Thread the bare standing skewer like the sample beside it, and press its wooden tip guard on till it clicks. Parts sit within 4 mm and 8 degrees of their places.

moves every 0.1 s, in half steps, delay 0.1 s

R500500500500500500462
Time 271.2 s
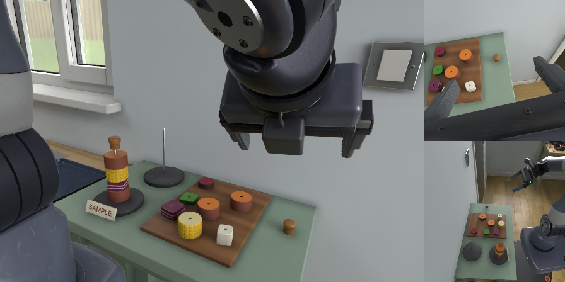C519 R525526325534563570593490464110e440443308

R499504514497498503500
R496510535491498505500
R492516562485494507500
R489524583479492510500
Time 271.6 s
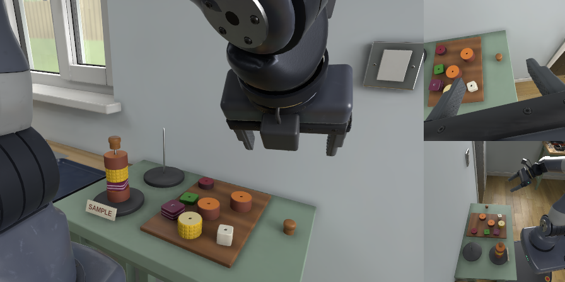C519 R525527329531567567594491466086e439443309

R488528594476492512500
R488526597475492514500
R486526598475492514500
R488528600475490514500
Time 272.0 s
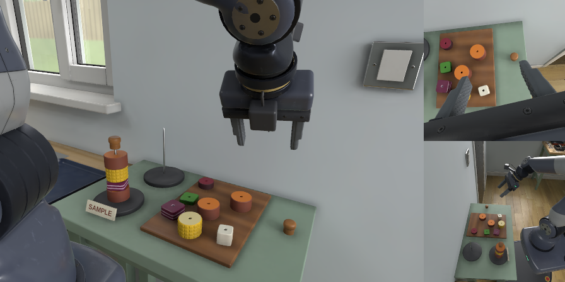C519 R521534352519582554596495474072e439443308

R488538591476492512500
R491554582482494510500
R490572569488494508500
R494586555491496505500
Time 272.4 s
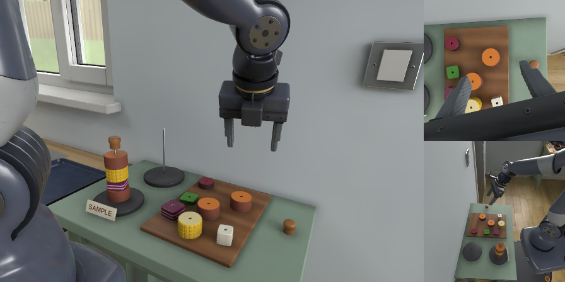C519 R519543368510590543598499479072e448443312

R495592544494498502500
R495594538497498503500
R497580524498500501500
R498560510
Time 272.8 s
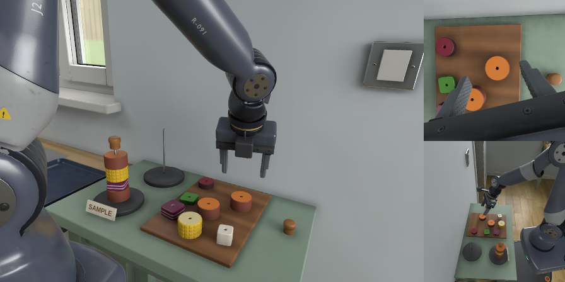C519 R518563378507592539598500481072e463447323

R498534501
R499512498500500500500
hold
hold
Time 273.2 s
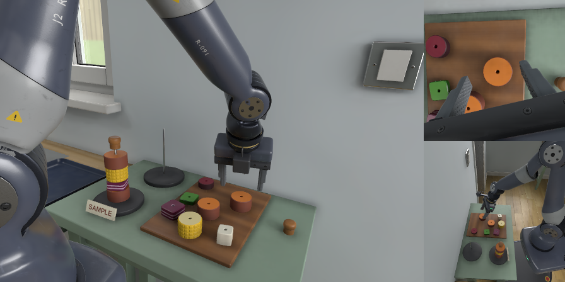C519 R518569378507592538598500481072e469450327

R502500499
hold
R500504500
R499518498
R497534497500500500490
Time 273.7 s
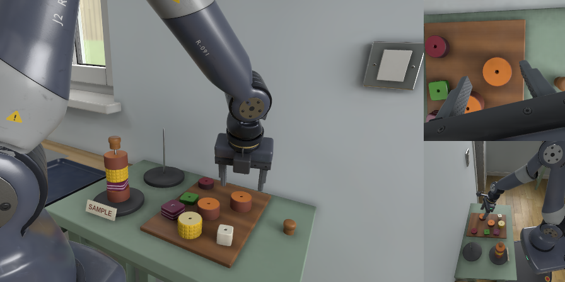C519 R518570378508592538598500481072e470450328

R499544498
R500546500
R498540501
R498530501
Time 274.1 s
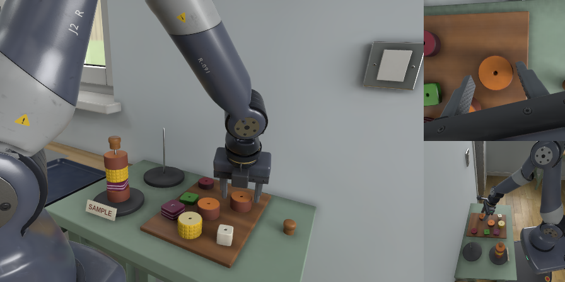C519 R518578378507592538598500481062e476453331

R500516500
hold
hold
R500500500500500500485
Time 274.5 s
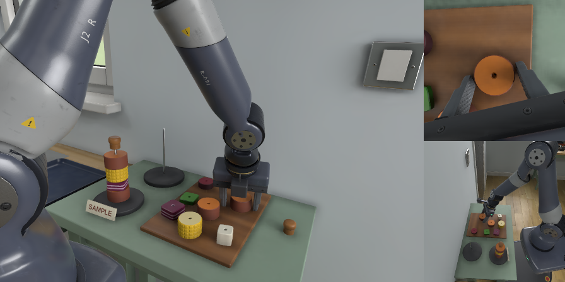C519 R518583379507592539598500481062e479455334

hold
hold
hold
hold
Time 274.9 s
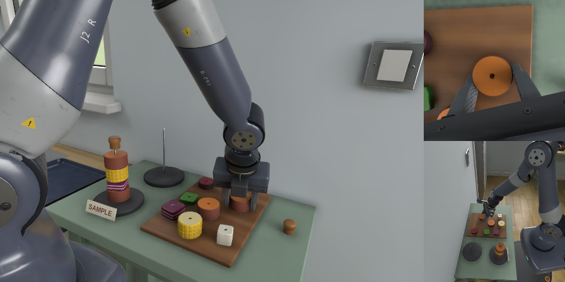C519 R518583379507592539598500481049e479455334

R499500498500500500497
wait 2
R497478500
R493456504
R478440514500490500500
R463436524500480500500
